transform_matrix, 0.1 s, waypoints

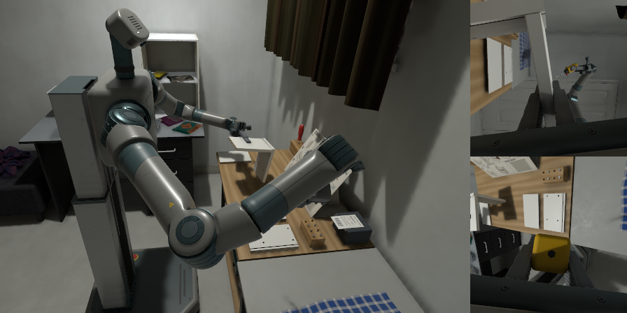R 572 -407 394, 0 54 -84, -14 -83 -54, 42. L 553 240 233, 17 -99 0, 18 3 98, 16. Base. Camera 263 -1051 909, 15 86 -50, 99 -15 4
right matrix: 0.991 -0.137 0.000 0.572 -0.115 -0.831 0.544 -0.407 -0.075 -0.538 -0.839 0.394; gripper: 0.042
left matrix: 0.969 0.180 0.169 0.553 0.166 0.033 -0.986 0.240 -0.183 0.983 0.002 0.233; gripper: 0.016
base: 0.000 0.000 0.000

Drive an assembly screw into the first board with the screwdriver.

right matrix: 0.991 -0.137 0.000 0.573 -0.115 -0.831 0.545 -0.406 -0.075 -0.540 -0.839 0.393; gripper: 0.032
left matrix: 0.979 -0.115 0.168 0.551 0.167 -0.018 -0.986 0.239 0.117 0.993 0.001 0.214; gripper: 0.000
base: 0.000 0.000 -0.001
